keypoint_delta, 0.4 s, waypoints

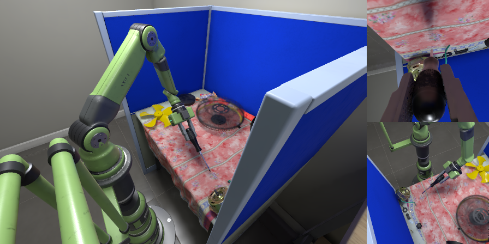R 39 515 484, 41 67 -62, 82 1 57, 31. Camera 645, 0 65 76, 100 0 0

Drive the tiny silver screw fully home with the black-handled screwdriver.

R485472445534488506492515515
